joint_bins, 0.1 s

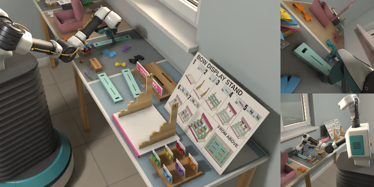R joints 57 -7 70 28 -90 -67, 681 -77 781, 23 -1 -97, 29 96 6, 55, tips 16 12 125, 24 82 125, 6 82 125, -10 40 66, -21 39 59. Torso joints 207. Base. Camera -320 -1388 1735, 53 56 -64, 73 -68 0

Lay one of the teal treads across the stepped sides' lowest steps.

128 128 127 128 130 127 147 128 128 128 128 128 128 128 128 128 128 128 128 128 128 128 128 128 128 128
